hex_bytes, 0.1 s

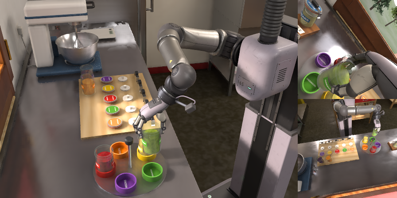R 4 612 757, 0 100 0, -98 0 -20, 50, tips 13 6 104, 20 69 105, 5 69 105, -9 36 47. Base. Camera 1658, 0 55 84, 100 0 0

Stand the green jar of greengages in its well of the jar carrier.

80D7F88D38008008008FE800800800800800800800800800800800800800800800
